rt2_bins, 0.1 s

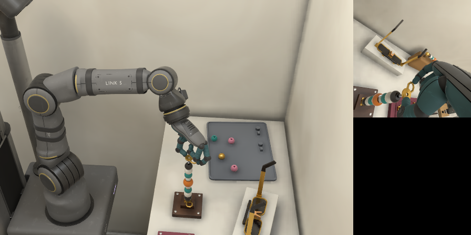R 434 -73 1010, -10 -14 -99, 81 -59 0, 20, tips 14 16 91, 14 60 92, 5 38 53. Base. Camera 455 -868 1824, -6 76 -65, 100 7 0

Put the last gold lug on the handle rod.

0 128 128 124 128 128 128 239 128 128 128 128 128 128 128 128 128 128 128 128
